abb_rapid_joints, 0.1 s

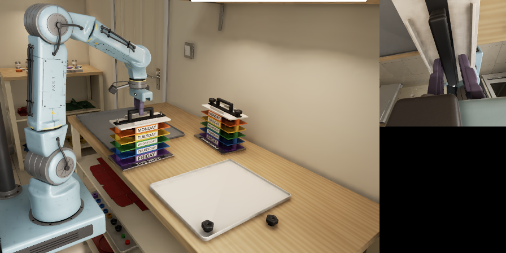R joints -27 0 -14 117 -21 75 -9, 395 80 201, -1 -1 -100, 3 -100 1, 23. Torso joints 469. Base. Camera -85 -870 546, 57 74 -36, 80 -59 6
MoveAbsJ [-27.3,0.2,-13.9,116.8,-21.1,74.7,-9.0], vmax, fine, tool0;
g_MoveTo 23.1;
Set_torso [468.8];
Set_base [0.0,0.0,0.0];

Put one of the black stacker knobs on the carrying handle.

MoveAbsJ [-27.5,-0.6,-13.5,114.0,-22.9,79.2,-10.0], vmax, fine, tool0;
